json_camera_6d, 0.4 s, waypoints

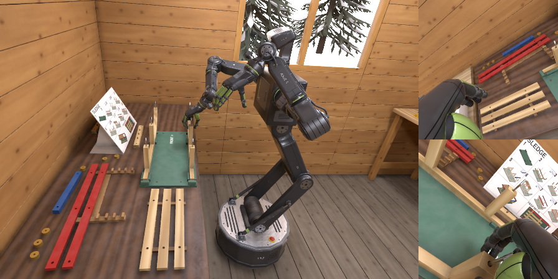R -109 -77 1519, -9 87 49, -99 -2 -15, 32, tips 15 23 125, 23 70 125, 6 70 125, -10 41 65, -22 40 58. L 78 -128 954, -8 87 48, 96 -6 28, 96, tips 15 12 123, 21 -106 124, 4 -106 125, -13 -107 122, -28 -104 102. Base. Camera 831, 7 -87 -48
{"right": {"position": [-0.109, -0.077, 1.519], "rotation": [0.122, 0.500, -0.857, -0.988, -0.020, -0.153], "gripper": 0.032, "thumb": [0.015, 0.023, 0.125], "index": [0.023, 0.070, 0.125], "middle": [0.006, 0.070, 0.125], "ring": [-0.010, 0.041, 0.065], "little": [-0.022, 0.040, 0.058]}, "left": {"position": [0.078, -0.128, 0.954], "rotation": [-0.270, -0.485, 0.832, 0.959, -0.062, 0.276], "gripper": 0.096, "thumb": [0.015, 0.012, 0.123], "index": [0.021, -0.106, 0.124], "middle": [0.004, -0.106, 0.125], "ring": [-0.013, -0.107, 0.122], "little": [-0.028, -0.104, 0.102]}, "base": [0.000, 0.000, 0.000]}

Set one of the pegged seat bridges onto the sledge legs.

{"right": {"position": [-0.100, -0.195, 1.453], "rotation": [0.123, 0.489, -0.863, -0.990, -0.002, -0.142], "gripper": 0.032, "thumb": [0.015, 0.024, 0.125], "index": [0.023, 0.070, 0.126], "middle": [0.006, 0.070, 0.125], "ring": [-0.010, 0.040, 0.065], "little": [-0.021, 0.039, 0.060]}, "left": {"position": [0.078, -0.128, 0.954], "rotation": [-0.270, -0.484, 0.832, 0.959, -0.061, 0.276], "gripper": 0.096, "thumb": [0.015, 0.012, 0.123], "index": [0.021, -0.106, 0.124], "middle": [0.004, -0.106, 0.125], "ring": [-0.013, -0.107, 0.122], "little": [-0.028, -0.104, 0.102]}, "base": [0.000, 0.000, 0.000]}
